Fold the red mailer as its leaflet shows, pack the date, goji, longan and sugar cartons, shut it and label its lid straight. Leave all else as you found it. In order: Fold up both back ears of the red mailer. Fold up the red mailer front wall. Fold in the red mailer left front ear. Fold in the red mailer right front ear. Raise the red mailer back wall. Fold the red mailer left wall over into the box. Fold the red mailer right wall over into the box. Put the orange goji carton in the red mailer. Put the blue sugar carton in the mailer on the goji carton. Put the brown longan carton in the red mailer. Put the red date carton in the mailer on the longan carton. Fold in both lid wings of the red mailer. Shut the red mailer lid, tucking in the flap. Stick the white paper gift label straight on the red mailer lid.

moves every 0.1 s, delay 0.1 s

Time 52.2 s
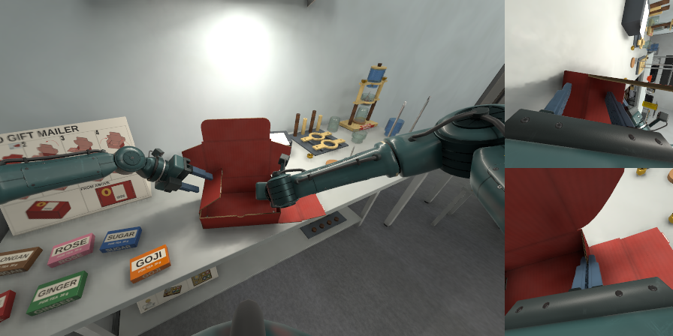C537 R512609363499570572600500502002e577533309 L459602361564567536572431501060e380545283

L506510500504496518500
L504509500504497518500e520472515
L502509500504498518496e518484513
L501511500504497519500e517493513
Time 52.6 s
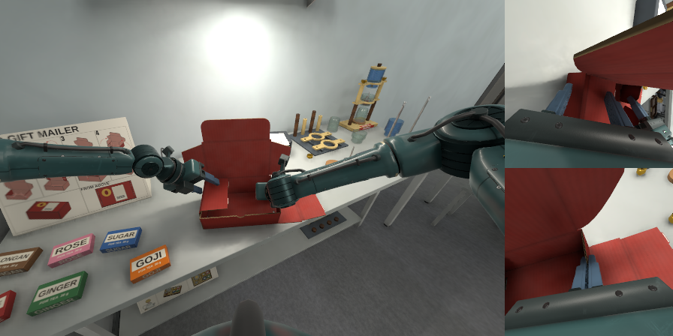C537 R512609363499570572600500502002e576533309 L462605361541579545589454500056e389529291

L500513500505497519500e514501512
L498514501506497518500
L497516501506497518496
L497520500505497518500
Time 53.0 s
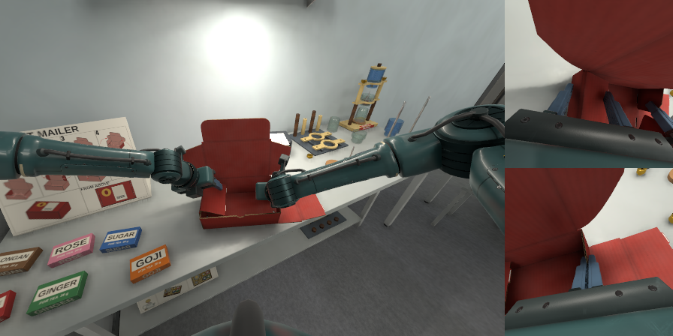C537 R512609364498570572600500502002e576533309 L463608361522582553597474500054e393529295

L495527500503498517500
L494535499500499516497
L492540499498499515493
L492539498
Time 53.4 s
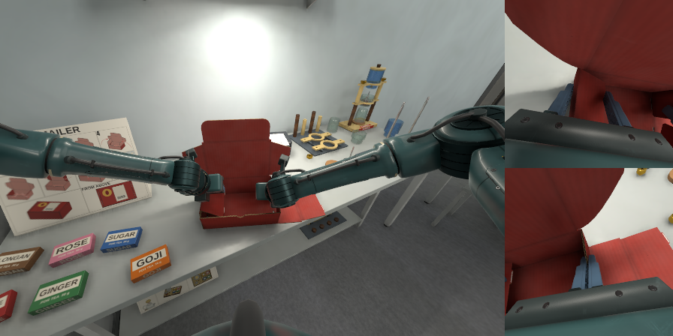C537 R512610364498570572600500502002e576534310 L464610362506579561600492500055e400530300

L492537498494499507490
L489535497493500506490
L487534498493500505490
L484533498493500505490
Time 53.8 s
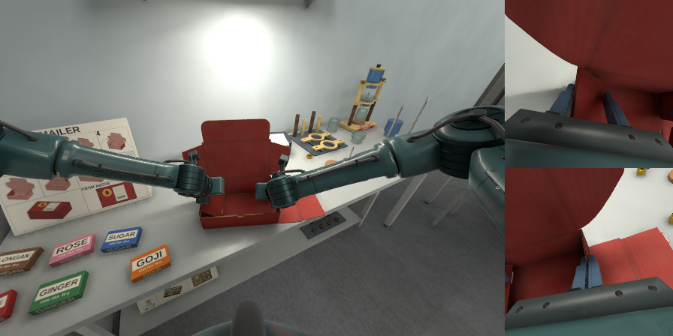C537 R512609364498570572600500502002e576534310 L463611362504578562600495500052e402531301

L482532498493499506490
L481531498
L480530498
L480530498
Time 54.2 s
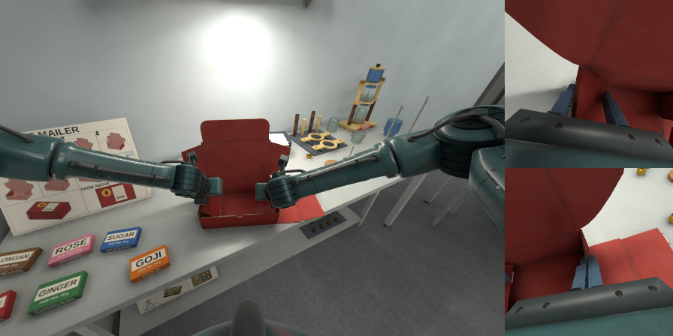C537 R512609364498570572600500503002e576534310 L462612362506579561600494499050e400531301

L481529498494498508490
hold
L482527498495498507490
L483527498495498507490
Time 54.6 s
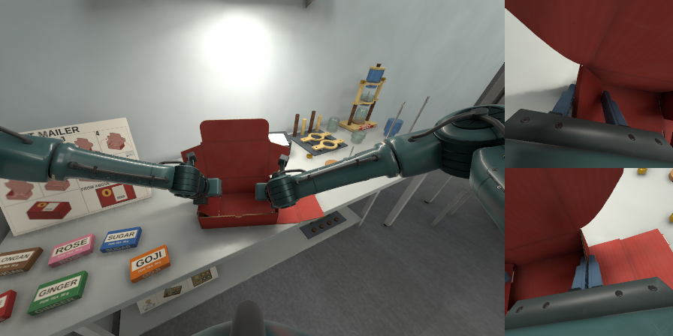C537 R511609363497570571600500503002e576533310 L462613362505579561600494499047e400532300

L483526498494498507490
hold
hold
hold
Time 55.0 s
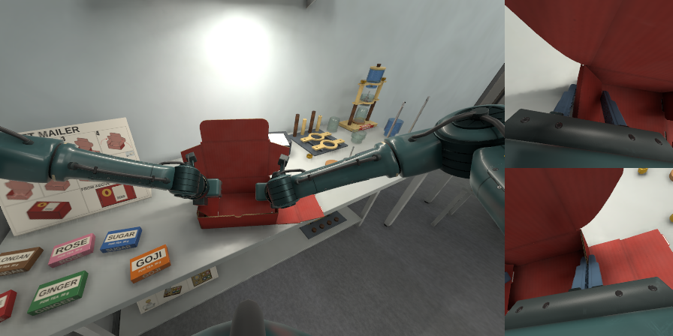C537 R511609363497570571600500503002e576533310 L461613362505579561600495499045e400532300

hold
L485524498495498506490
hold
L486523498495498506490
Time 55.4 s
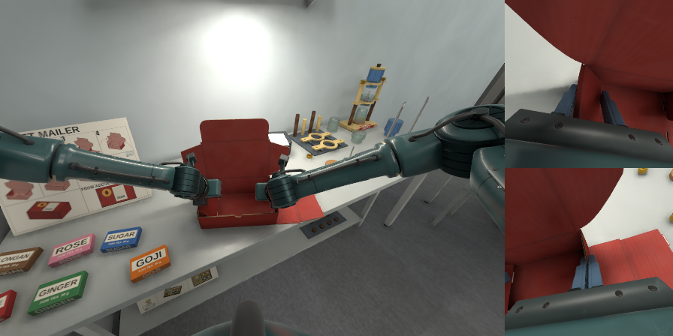C537 R512609363497570571600500503002e576533310 L461613362504579561600495499043e400532300

L486523498495498505490
L486522498495498505490
hold
hold
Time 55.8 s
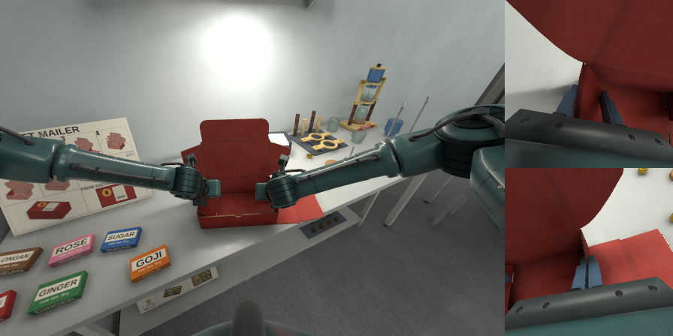C537 R512609363497570571600500503002e576533310 L461614362504580560600496500040e400532300

hold
L487521499496499505490
hold
hold
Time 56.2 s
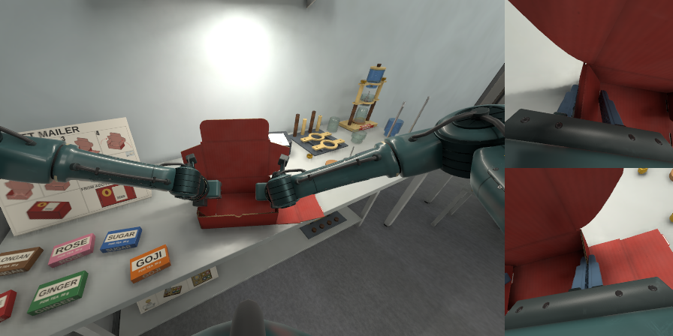C537 R512609363497570571600500503002e576533310 L461614362504580560600496500039e400532300

hold
hold
hold
L489518499496498506514
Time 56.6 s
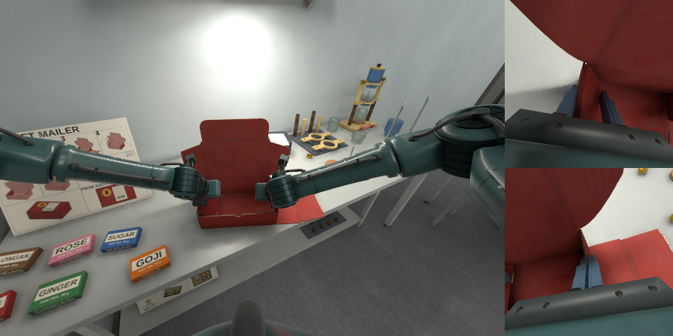C537 R512609363497570571600500503002e576533310 L461614362505580560600494500040e400532300

L496508499496495507500
L503498500496492507519
L506497501497494505500
L505500501
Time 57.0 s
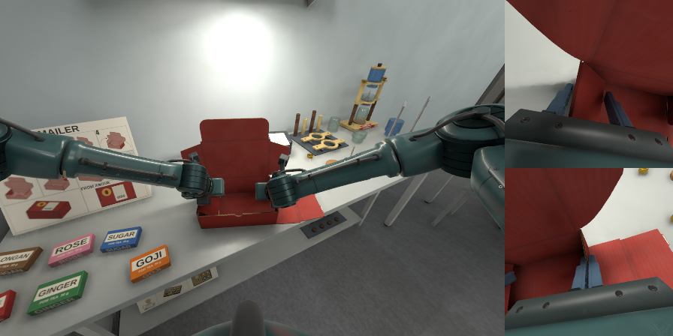C537 R512609363498570571600500503002e577533309 L463613361498582557600498507059e404531301

L502507500
L500512501
L500514501
L500515500
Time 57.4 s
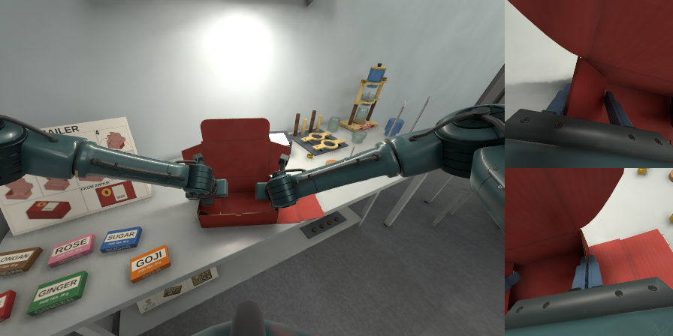C537 R512609363498570571600500503002e577533309 L464615361495582557600500508059e406533303

L499517500
L499518501501500499500
L499518501
hold
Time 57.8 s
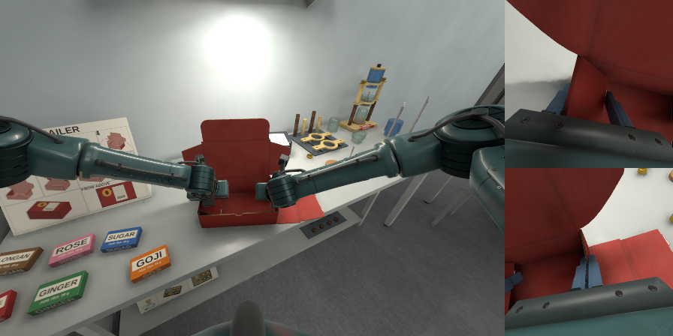C537 R512609364498570571600500503002e576534310 L464616362494583556600501508060e407534304

hold
hold
hold
hold
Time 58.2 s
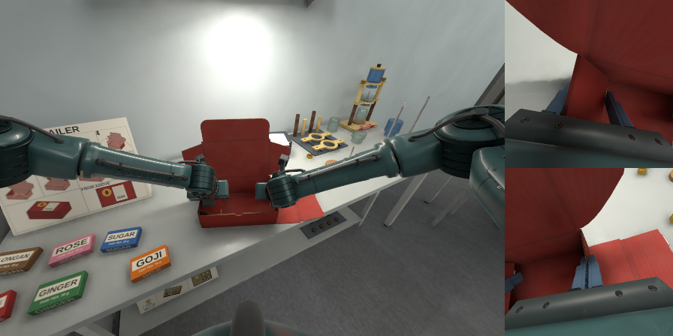C537 R512609364498570571600500503002e576534310 L464616361494583555600502508060e407533304

hold
hold
L500502501500500500500
hold
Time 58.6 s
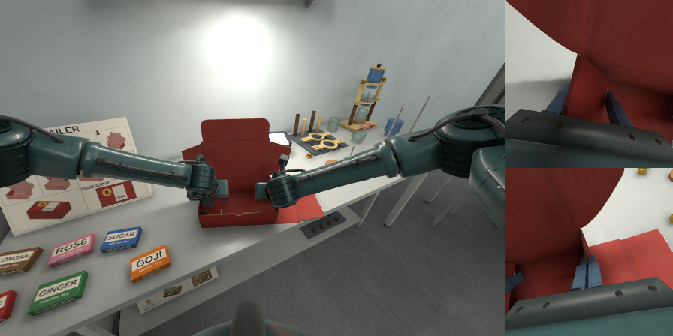C537 R512609363498570571600500503002e577533309 L464616360494585553600503508060e408533304

hold
hold
hold
L500501500500500500500
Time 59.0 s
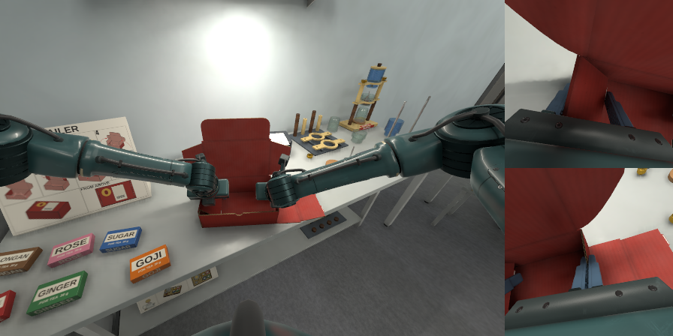C537 R512609363498570571600500502002e577533309 L464616361494584554600502508060e408533304

hold
hold
hold
L500500500500500500500
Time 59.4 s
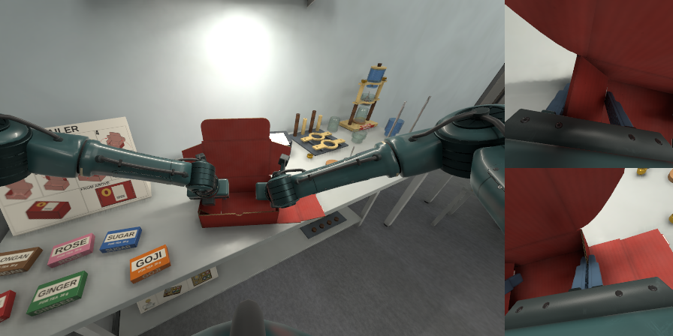C537 R512609363498570571600500502002e577533309 L464616361494585553600502507059e408533303

hold
hold
hold
L500502501501500500513
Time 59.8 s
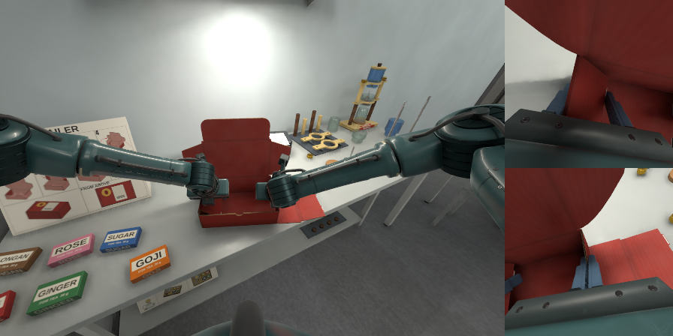C537 R512609363498570571600500502002e577533309 L464616360495585553600502507059e408533303

L499509502503499499500
L499516503505499498500
L498517502
L497517501
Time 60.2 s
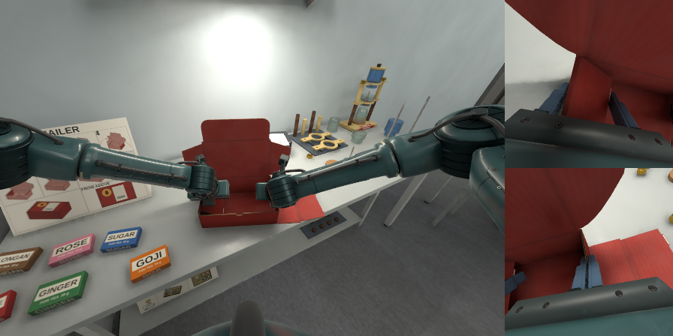C537 R512609364498570571600500502002e576534309 L464616362495583556600501507072e407534304

L498518501502499499500
L498518501
L498518501
L498518501
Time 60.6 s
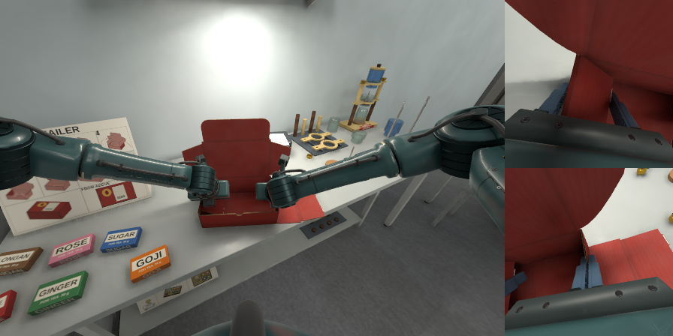C537 R512609364498570572600500502002e576534310 L464617362495583555600501507072e407534304

hold
hold
hold
R500502501504500500508 L498514501
R499502502509500501500 L498511501
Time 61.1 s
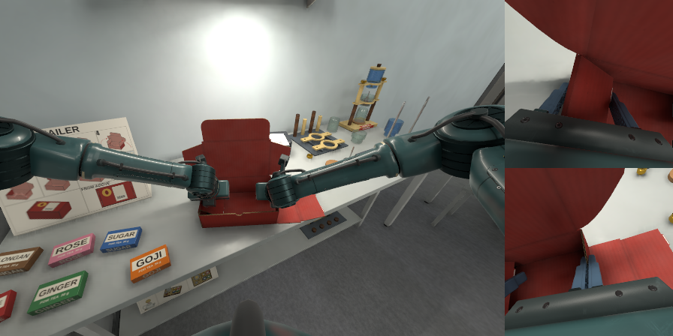C537 R512609364498569573600500502002e576534309 L464617361495584555600501508073e407534304

R499502502512500501500 L498508501
R500504501512500501508 L498506501
R500506500510500501500 L498506501
R500508498506500501500
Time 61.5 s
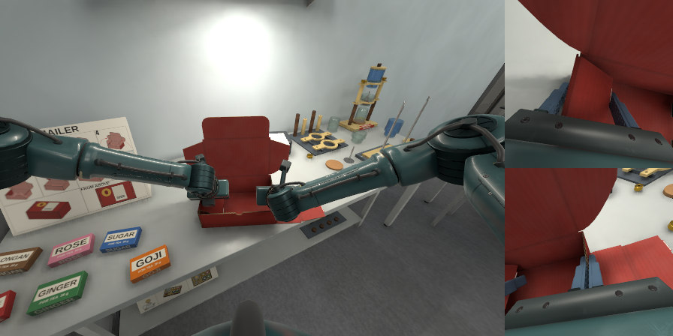C537 R512608365498556583600500503003e577537309 L464616361495583555600501507073e407534304

R499512499500500501500 L499507501
R499516500496500501500e497504501
R499520501493501500500e495503502 Le502502501
R499521501492500500500e495505502
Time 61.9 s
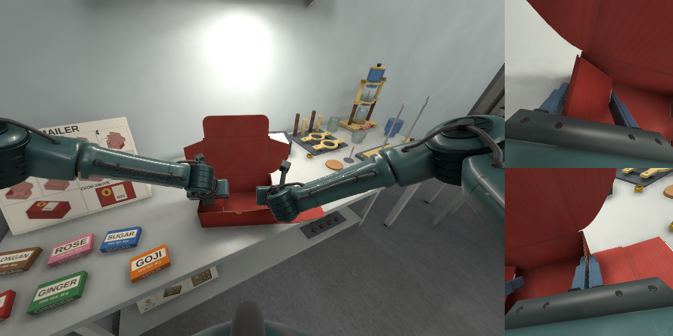C537 R512609366498559581600500502003e576537310 L464616362495583556600500507072e407533304

R499522501493500501500e498507501
R499521500494500500500e498507501
R499518500496500501500e499509501 L499511501
R499517501e496508502 L499513501
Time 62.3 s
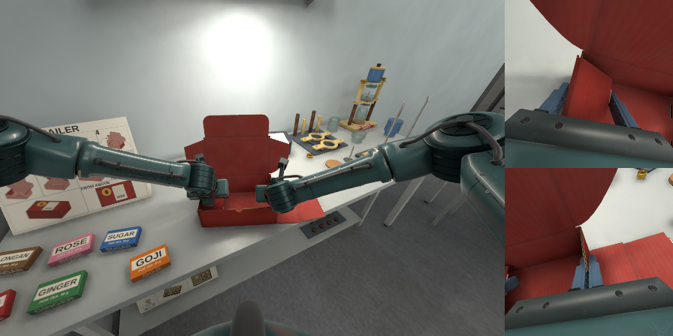C537 R512612366499566575600500502003e575537310 L464616362495583556600500508072e407533304

Re498507501 L499514501
L499515501
L499515501
hold
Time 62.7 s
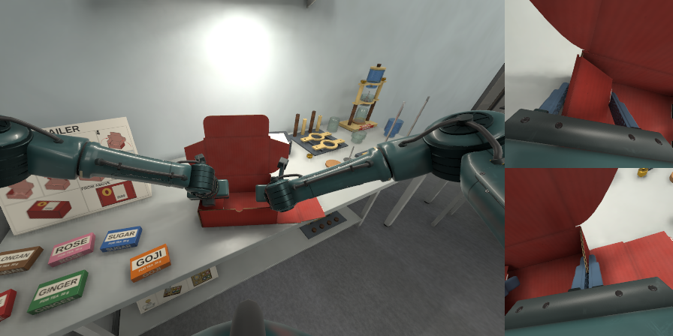C537 R512612367499567575600500502003e575536311 L464616362495583556600501508072e407533304

hold
R499516502500499500492
R499516501
R499516500498500501500
R499516499496500501500
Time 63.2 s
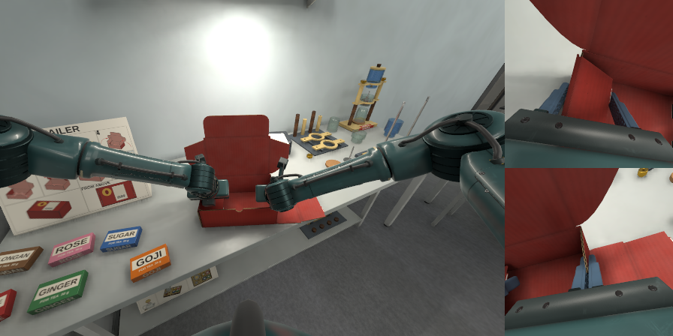C537 R512612367499567574600499502002e575536311 L464616362495583556600501508072e407533304

R499517497494499500500
R499517496493499500500
R499516496
hold
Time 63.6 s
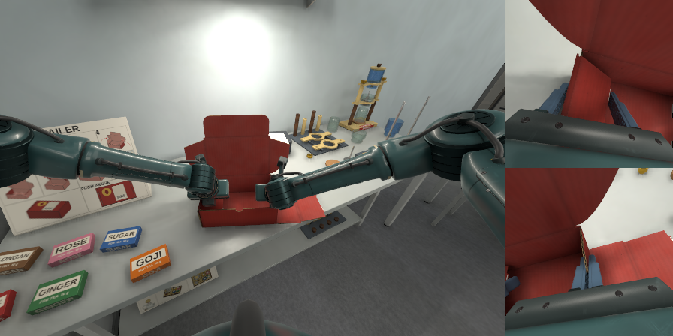C537 R512612366499569572600499502002e575535310 L464616362495583556600501508072e407533304

hold
R499515496495499500506
R500516496490500500500
R500515495485500500500
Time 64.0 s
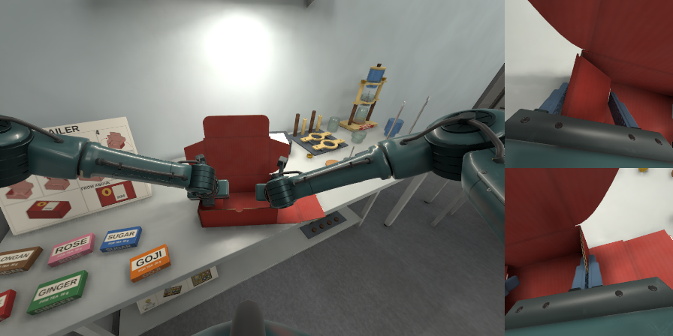C537 R512612366499571570600499502003e575535310 L464616362495583556600501508072e407533304

R500513496483500499506
R500511496484500498500
R499509498490499499500
hold
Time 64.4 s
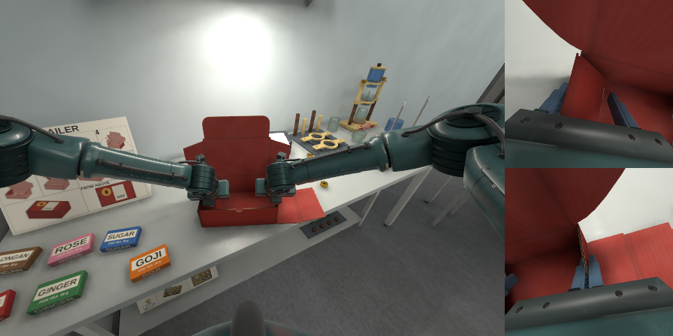C537 R512614364499584554600500502003e574533310 L464616361495583556600501508072e408533304

hold
R499507499498500499490 L496511501502500499479
R500508498 L493511501502501499461
L491510501
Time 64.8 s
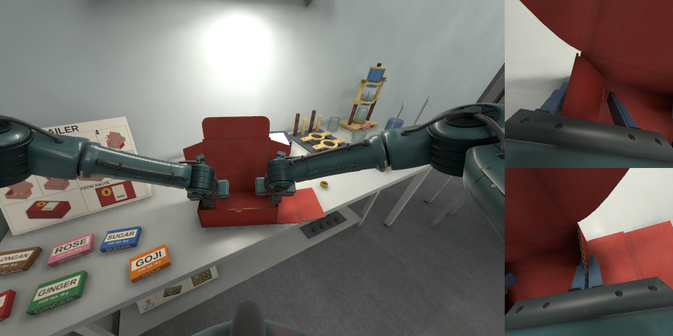C537 R512615364499585553600499502003e574533310 L464616361495583555600501508066e407533304

L490511501502501499460
L491511501503501499468
L492511501503501499490
L493511501502501499490
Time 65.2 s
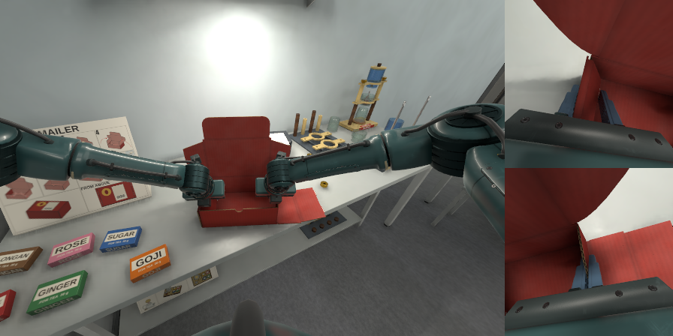C537 R512615364499585553600500502002e574533310 L460616361495583555600501508028e404533302

L494511501502501500490
L494510501503500501471
hold
hold
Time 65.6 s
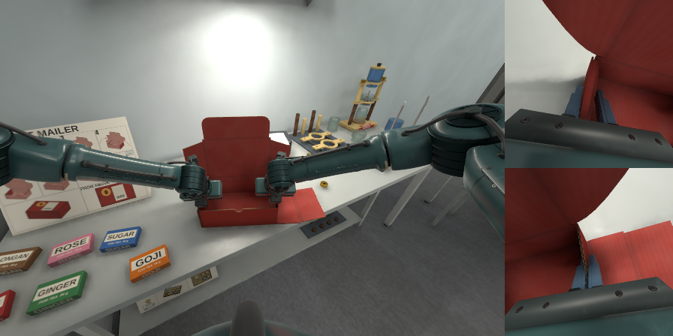C537 R512615364499585553600500502002e574533310 L459616361497583555600499507022e402533301

hold
hold
hold
hold
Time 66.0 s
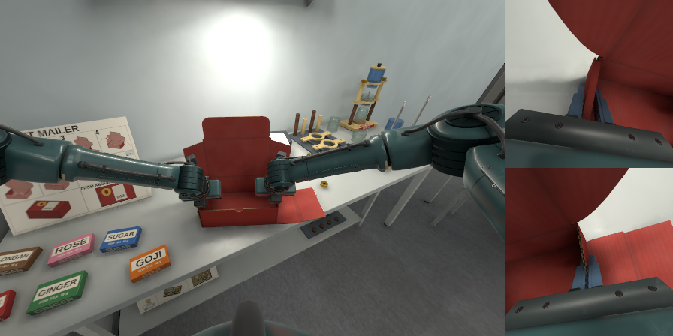C537 R512615364499585553600500502002e574533310 L459616361497583556600498507017e402534301

hold
hold
L498510501502501502500
hold
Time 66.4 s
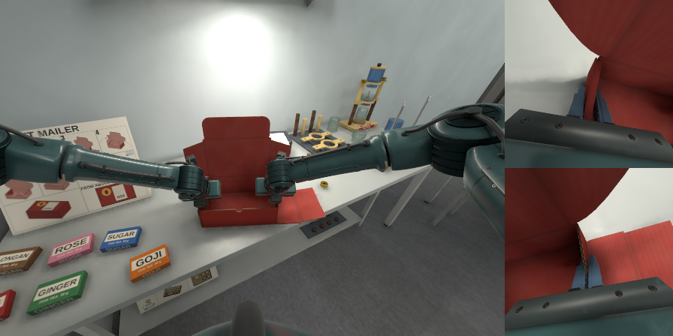C537 R512615364499585553600500502002e574533310 L459616361497583556600498507016e402534301

hold
hold
hold
hold
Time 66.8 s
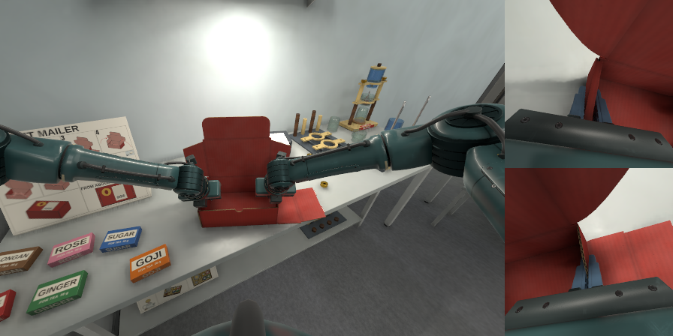C537 R512615364499585553600500502002e574533310 L459616361497583556600499507014e402533301

hold
hold
hold
hold
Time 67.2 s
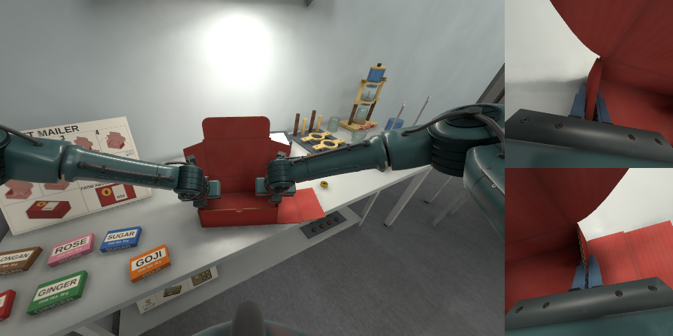C537 R512615364499585553600500502002e574533310 L458616361497583556600499507013e402533301

hold
hold
hold
hold
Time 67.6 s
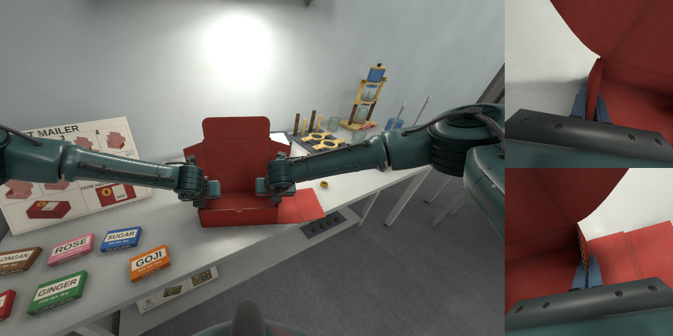C537 R512615364499585553600500502002e574533310 L458616361496583556600499507011e402533301

hold
hold
L499515502502500500508
L497519501
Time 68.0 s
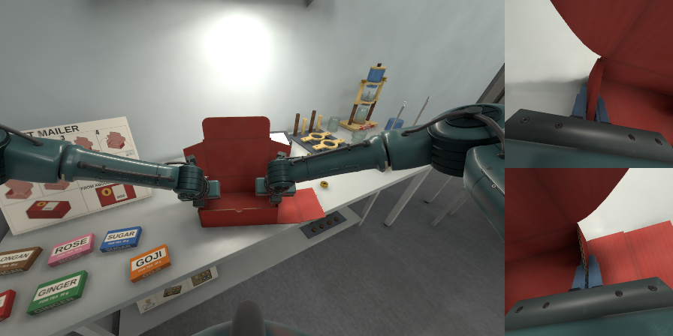C537 R512615364499585553600500502002e574533310 L458616361496583556600500507009e402533301

L496520501
hold
hold
R500502502499500500500
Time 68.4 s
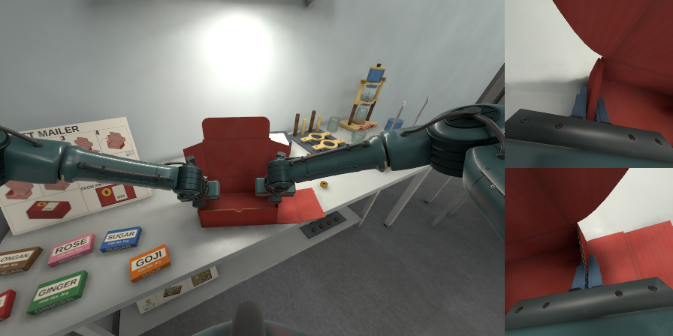C537 R512615364499584553600500502002e574533310 L458617361497583555600499507010e401534301

hold
hold
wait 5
R500502502500500500518 L498511502503501501490
R500499499499500499500 L499505502
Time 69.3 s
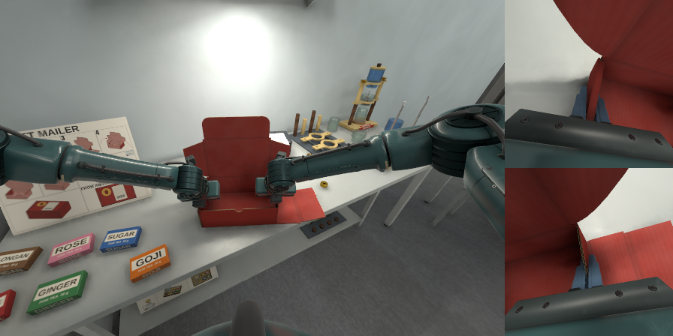C537 R512615364499585553600500502002e574533310 L458617361497583555600499507010e401534301

R499483487 L500503502
R499463474499500500500
R508454472497499502500e523469485
R518458478495499504480
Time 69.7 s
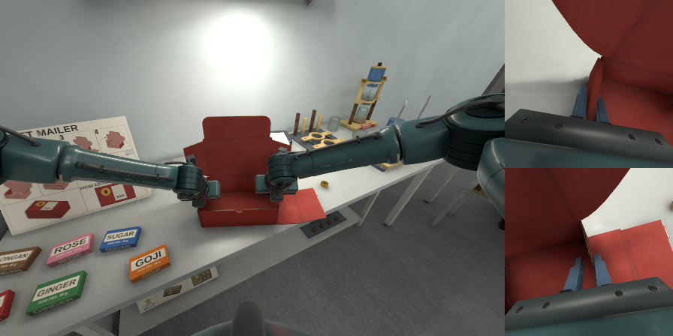C537 R513604356499586552600500503020e580524306 L458616360497583556600500506009e401534301

R533471492493498506500
R547487506491498508500
R554502515489498510500
R554511518490497510500e538518476
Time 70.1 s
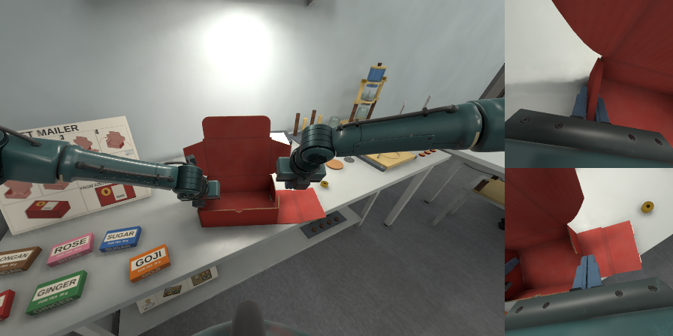C537 R526593354490590543600508505000e596522297 L458616360497583556600500506009e401533300

R552516519490497509500e527519482
R549521519491498508500e518521488
R537534516493498507500e508524497
R523543512495498504500
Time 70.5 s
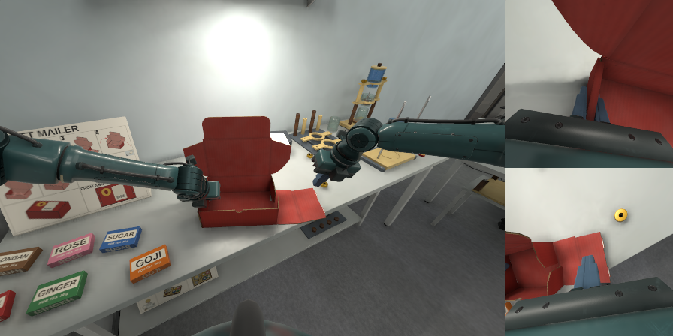C537 R549599362476593529597523506000e608531289 L458616360497583556600500506009e401534300

R511530506498499502500
R503511502
hold
hold
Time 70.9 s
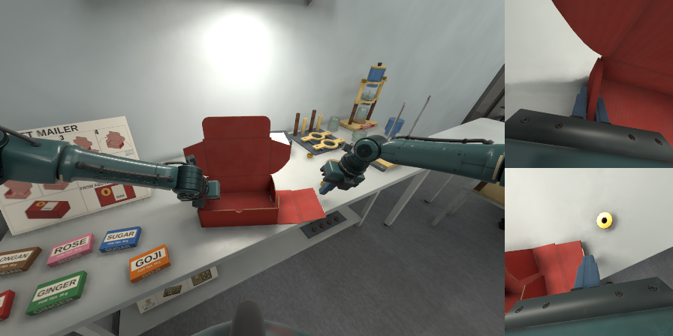C537 R555611365471593525596528506000e609538290 L458616360497583556600500506009e401534300

hold
hold
R499500500
hold
hold
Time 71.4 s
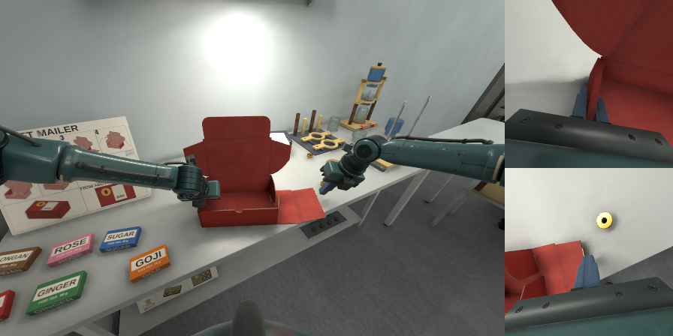C537 R555611365471593525596528506000e609538290 L458616360497583556600500506009e401534300

hold
R500511499
R498520498500501501500
R488516498499501507500
R477505499499500514500
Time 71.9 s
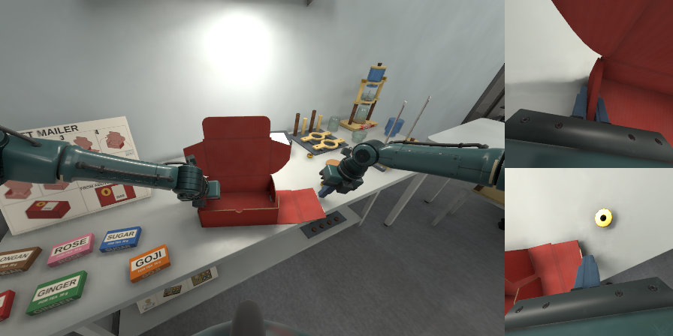C537 R555616364471592525596528506000e609540290 L458616360497583555600500506009e401534300

R469500498499499518500
R463500496499498518500
R461501495498498516500e496512503 L509503501503500499500
R460502494498497513500e494510505
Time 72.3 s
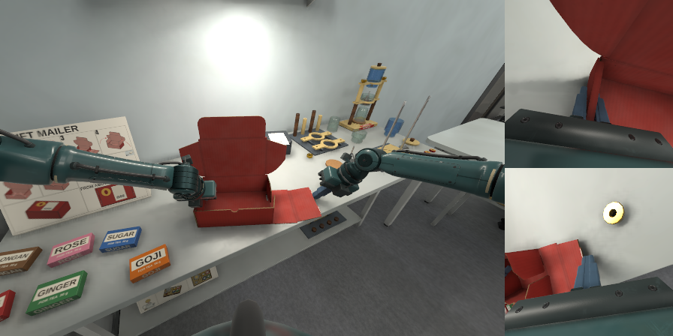C537 R549616365452584526587549503000e610546289 L454617361495583555600501507009e399533299

R462503493498495511500e493510506 L517503502
R488500500500499507500
R496492500500500505500
R498490500499500503510
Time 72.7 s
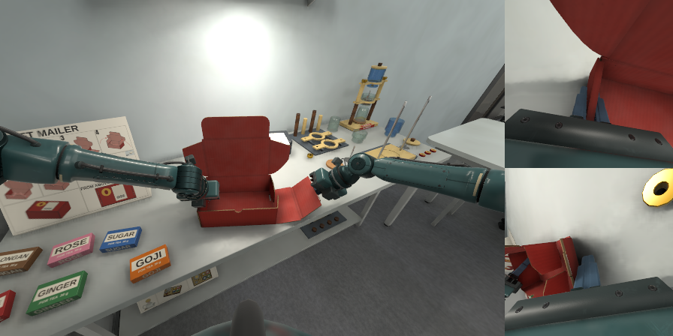C537 R539616363441577523580560505000e609549290 L458617361497583555600500506009e401534300

R499488501500500502509
R498485501500500502523
R495481500500499503500
R492477500500499505534
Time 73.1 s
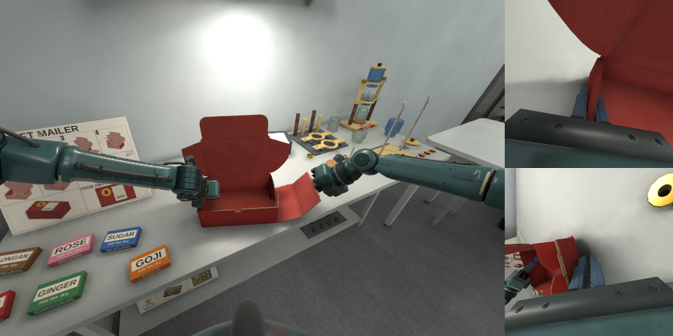C537 R538611363438575523578563504010e610549289 L458617361498583556600499506009e401534300

R489476500499500506500
R485477499499501507535
R478482499499500509500
R473488499499500511523e495504505
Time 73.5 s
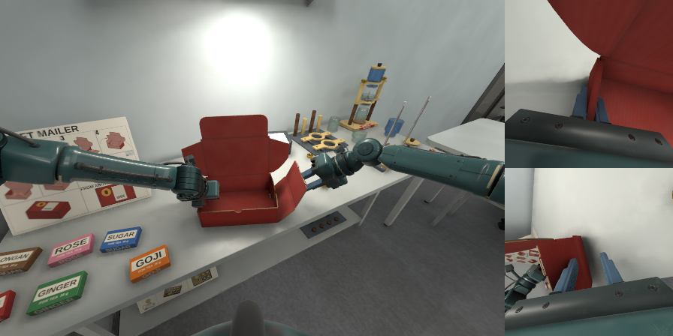C537 R532600363431569523571570504051e610548289 L458617361497583556600499506009e401534300

R469494499500500508500
R467498498501500503504
R468504498502503499500
R471508498504506496495
